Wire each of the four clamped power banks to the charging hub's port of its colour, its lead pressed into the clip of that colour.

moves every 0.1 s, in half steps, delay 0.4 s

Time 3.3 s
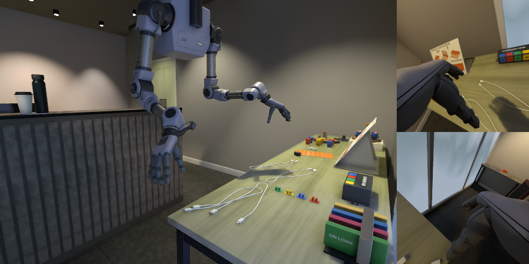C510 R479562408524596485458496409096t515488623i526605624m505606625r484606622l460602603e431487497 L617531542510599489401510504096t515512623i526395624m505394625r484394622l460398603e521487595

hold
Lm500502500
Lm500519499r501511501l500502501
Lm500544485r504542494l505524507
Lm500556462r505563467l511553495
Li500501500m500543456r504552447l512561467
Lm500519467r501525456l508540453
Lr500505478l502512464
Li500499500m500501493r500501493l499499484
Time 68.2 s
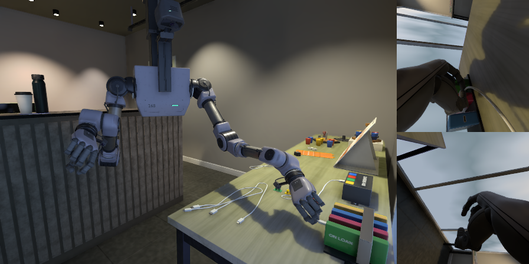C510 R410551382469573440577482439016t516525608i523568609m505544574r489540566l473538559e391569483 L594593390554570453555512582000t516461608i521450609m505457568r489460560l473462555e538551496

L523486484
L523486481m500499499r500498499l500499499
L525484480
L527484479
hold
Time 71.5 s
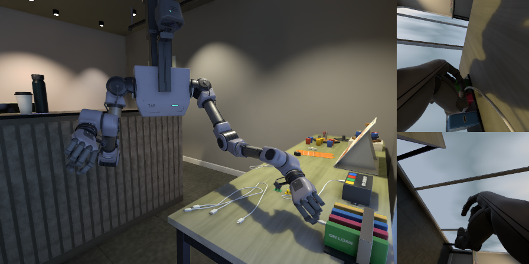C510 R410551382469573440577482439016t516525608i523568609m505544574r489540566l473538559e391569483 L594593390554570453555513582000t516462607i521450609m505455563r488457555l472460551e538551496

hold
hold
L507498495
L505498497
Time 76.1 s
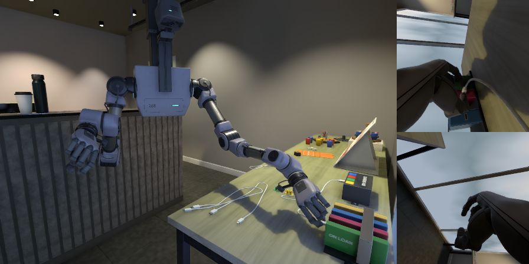C510 R411551381469573439577482439016t516525608i523568609m505544574r489540566l473538559e391569483 L597593387556566450555515582004t515469608i522442610m505457574r489460566l473462560e539550495

Lm500500497l500500498
Lm500500497r500500497l500500498
Lm500500497r500500497l500500498
hold
Lm500500497r500499497l500499498
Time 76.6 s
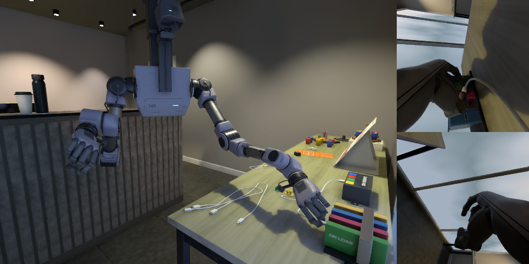C510 R411551381469573439577482439016t516525608i523568609m505544574r489540566l473538559e391569483 L597593387556566450555515582001t515466608i522443609m505457570r489460562l473462557e539550495

hold
hold
Lm500499498r500499499l500499498
hold
L500500500
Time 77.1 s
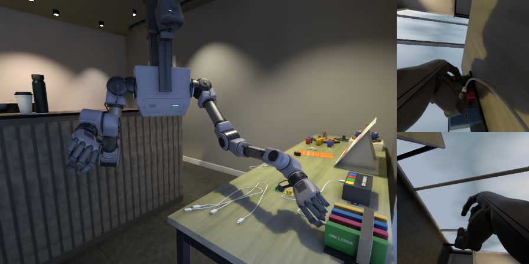C510 R411551381469573439577482439016t516525608i523568609m505544574r489540566l473538559e391569483 L597593387556566450555515582001t515466608i522443609m505457566r488460558l473461553e539550495

L498500501i499508496m500499499r500498499l500499499
L497500502
hold
L497500502t501492497i499508495
Lt502490496i499510494
Lt502488494i499512492
Lt503487493i499513491
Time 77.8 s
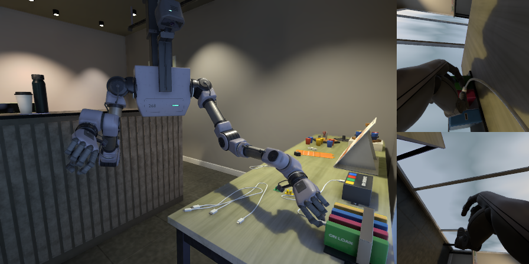C510 R411551381469573439577482439016t516525608i523568609m505544574r489540566l473538559e391569483 L597593388556566450555515582002t515466608i522443610m505455563r488457555l472460551e539550496

Lt502489495i499511493
Lt501496499i500504498
Lt500501500i500499500
hold
L498500501t500501500i500499500
Lt500501500i500499500
Lt500503500i500497500
Lt501507500i501494500m500501503r500501503l500501502
Lt501505500m500502507r500501505l501502505
Lt501502500m500502507r500501505l501502506
Lm500501507r500501505l501502506
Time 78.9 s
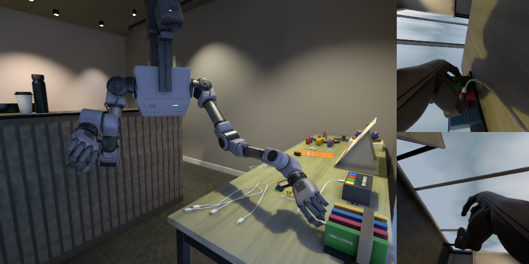C510 R411551381469573439577482439016t516525608i523568609m505544574r489540566l473538559e391569483 L597593388556566450555515582005t514468609i522441610m505455563r488457555l472459551e538551496

Lm500500505r500501505l500501504
L502500499r500501504
Lm500499502r500501503l500500501
Lr500501502l500500501
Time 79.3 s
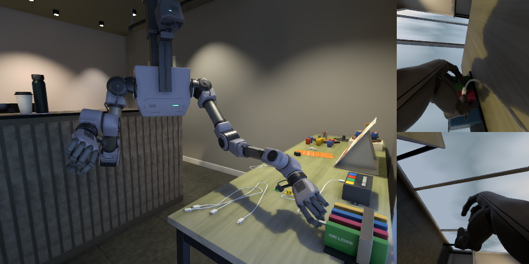C510 R411551381469573439577482439016t516525608i523568609m505544574r489540566l473538559e391569483 L597593388556566450555515582011t515472609i522436610m505457569r488458560l473462556e538551496

L498498501
L497496502
L492488506
L488480511
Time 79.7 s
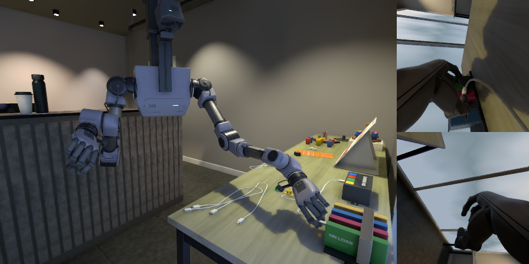C510 R411551381469573439577482439016t516525608i523568609m505544574r489540566l473538559e391569483 L597593388556566450555515582011t515472609i522436610m505457574r489459565l473462559e539551496

L481470518
L472462527
L461456535
L454454539
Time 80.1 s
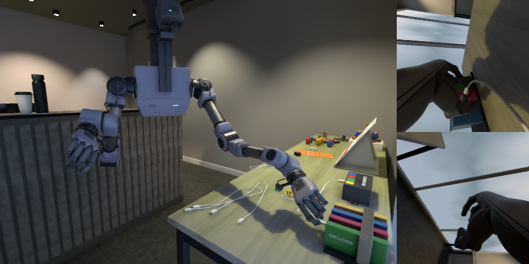C510 R411551381469573439577482439016t516525608i523568609m505544574r489540566l473538559e391569483 L596591389556566450555515582011t515472609i522436610m505456574r489460566l473463559e538552497

L461464535
L474476526
L488488511
L497496502
